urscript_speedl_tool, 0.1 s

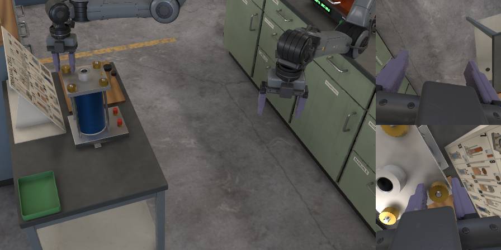R -400 918 1298, 0 99 -14, -100 0 -2, 42. L 285 787 941, 0 100 0, -99 0 11, 94. Base. Camera 1191, 3 67 74, 100 -4 0

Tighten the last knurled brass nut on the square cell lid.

speedl(in_tool([-0.012, -0.001, 0.016, 0.01, -0.41, 0.00]), a=5) # right
rq_move(141) # right
speedl(in_tool([0.000, 0.000, 0.000, 0.00, 0.00, 0.00]), a=5) # left
rq_move(0) # left
set_base([0.000, 0.000, 0.00])
